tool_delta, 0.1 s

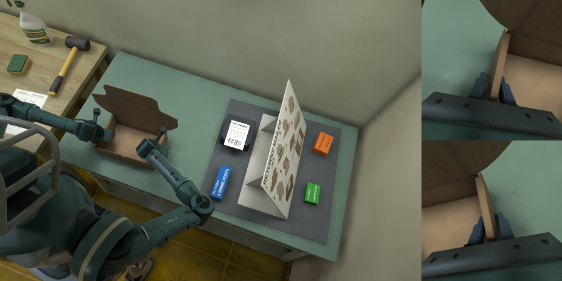R -156 1236 551, 13 91 40, 95 0 -30, 28. L -388 1236 618, 12 90 41, 96 1 -29, 28. Base. Camera 1262, 4 90 43, 100 -5 0

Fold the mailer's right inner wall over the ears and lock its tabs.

R513501474499501500501 L510500482500501499501 B500500500
